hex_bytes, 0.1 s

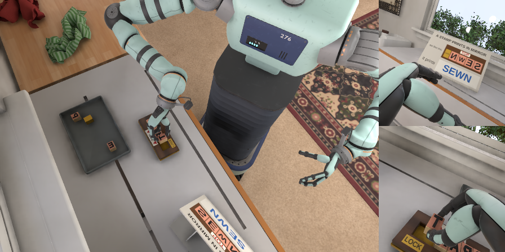R -63 823 347, 20 90 -39, -86 -4 -51, 15, tips 13 20 104, 12 57 105, 6 36 58. L 398 791 236, -92 36 14, 18 9 98, 81, tips 13 10 103, 18 -89 104, 3 -89 105. Base. Camera 1673, 4 90 43, 100 -4 0

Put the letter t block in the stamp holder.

7D9800841823808808FFF8068417ED8077C07E78018007EE800800800800800800000800800800800800800800800800800800800
